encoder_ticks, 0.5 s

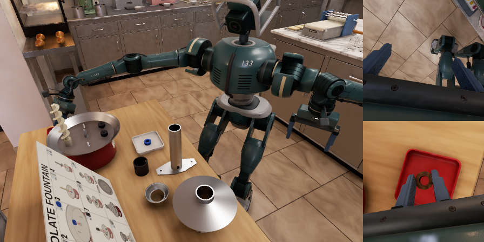R joints 85 54 -90 31 -74 53 -25, 634 -608 54, 57 -3 -82, -5 -100 0, 29. L joints 147 93 -124 133 -76 108 -137, 279 359 151, 0 0 -100, 0 -100 0, 110. Torso joints 290. Base. Camera 1003 349 668, -66 -47 -58, -56 83 -2
3018,2658,1018,2396,1210,2654,1758,29,3722,3108,638,3564,1187,3280,493,110,290,0,0,2048

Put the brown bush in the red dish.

2967,2638,1036,2361,1236,2622,1725,27,3722,3107,638,3564,1187,3279,494,110,290,0,0,2048
